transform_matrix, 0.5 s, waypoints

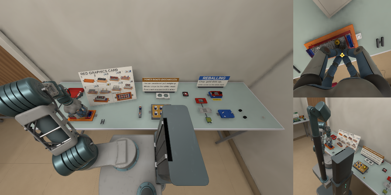R 445 -277 69, 0 0 -100, -40 92 0, 11, tips 0 -15 157, 16 0 158, 0 14 157, -14 0 157. Base. Head -90 52. Camera -60 89 746, 0 -62 -79, -100 0 0
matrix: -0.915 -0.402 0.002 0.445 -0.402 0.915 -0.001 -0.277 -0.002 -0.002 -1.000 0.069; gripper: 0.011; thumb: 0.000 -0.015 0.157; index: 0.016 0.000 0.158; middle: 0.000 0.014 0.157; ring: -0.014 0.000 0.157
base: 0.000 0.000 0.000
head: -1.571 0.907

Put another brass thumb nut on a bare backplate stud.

matrix: -0.911 -0.413 0.002 0.445 -0.413 0.911 -0.001 -0.278 -0.002 -0.002 -1.000 0.062; gripper: 0.000; thumb: 0.000 -0.013 0.156; index: 0.013 0.000 0.156; middle: 0.001 0.010 0.155; ring: -0.010 0.000 0.155
